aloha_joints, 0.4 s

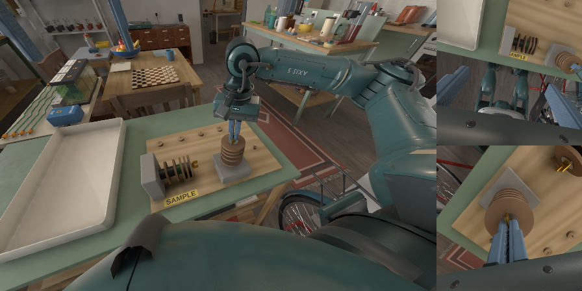R joints 92 51 -81 118 -85 99 -80, 395 -195 178, 1 -1 -100, 55 83 0, 3. L joints 144 15 -112 77 -39 99 -125, 412 59 424, 0 0 -100, 0 -100 0, 110. Torso joints 354. Base. Head -22 46. Camera 104 -29 482, 64 -25 -72, -37 -93 0
[2.517, 0.269, -1.959, 1.346, -0.683, 1.724, -2.178, 1.00, 1.597, 0.893, -1.408, 2.053, -1.479, 1.730, -1.389, 0.03, 0.354, 0.000, 0.000, 0.000, -0.377, 0.811]

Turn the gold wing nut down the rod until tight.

[2.519, 0.266, -1.957, 1.337, -0.681, 1.731, -2.181, 1.00, 1.635, 0.899, -1.442, 2.052, -1.458, 1.709, -0.466, 0.00, 0.351, 0.000, 0.000, 0.000, -0.377, 0.810]
